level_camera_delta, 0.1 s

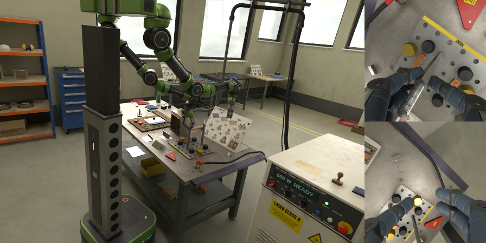R 397 525 1546, -4 96 -28, -14 -29 -95, 30, tips 0 -24 145, 12 23 146, -12 23 147. L 123 665 1592, 27 95 -13, -86 30 41, 4, tips 0 13 143, 12 -11 146, -12 -7 145. Base. Camera 1617, 4 36 93, 100 -10 0

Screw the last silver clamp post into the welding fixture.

R500500500500500500499t500500500i500500500m500500500 L502499502501572501496t500475486i500524487m500519489 B500500500
